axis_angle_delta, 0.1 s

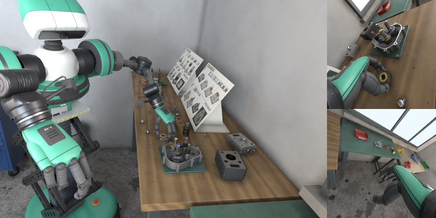R 578 -299 223, -1 1 -100, 100 7 -1, 58, tips 15 10 125, 24 83 125, 6 84 126, -10 40 66, -22 39 59. L 443 267 16, -1 -1 -100, -100 -3 1, 44, tips 15 -16 124, 24 -76 125, 6 -75 125, -10 -41 63, -21 -39 57. Base. Camera 911 -485 574, -49 76 -43, 81 58 10

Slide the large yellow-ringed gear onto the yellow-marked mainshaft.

right position: 0.0 0.0 0.0; gripper: 5.8; thumb: 0.0 0.0 0.0; index: 0.0 0.0 0.0; middle: 0.0 0.0 0.0; ring: 0.0 0.0 0.0; little: 0.0 0.0 0.0
left position: 0.0 0.0 1.4; gripper: 2.9; thumb: 0.1 -2.1 -0.4; index: -0.1 1.1 -0.2; middle: 0.0 1.1 -0.3; ring: 0.0 0.0 -0.2; little: 0.1 -0.1 -0.3
base: 0.0 0.0 0.0
